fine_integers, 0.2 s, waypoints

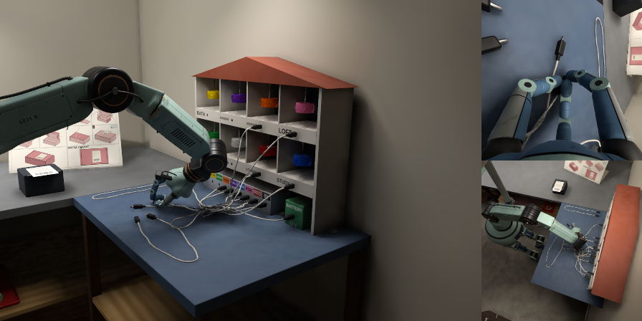R 512 154 18, -38 66 -65, 59 71 38, 7, tips 0 -8 145, 17 7 148, 7 4 135. Base. Camera -17 -975 454, 58 78 -24, 80 -59 1
51165,15391,1779,-6297,-23308,-7839,683,0,-827,14480,1661,672,14767,684,425,13499,0,0,0

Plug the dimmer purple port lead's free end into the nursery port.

51226,15423,1633,-6266,-23342,-7884,1072,0,374,13853,1286,760,14670,1392,-1562,11984,-5,8,3
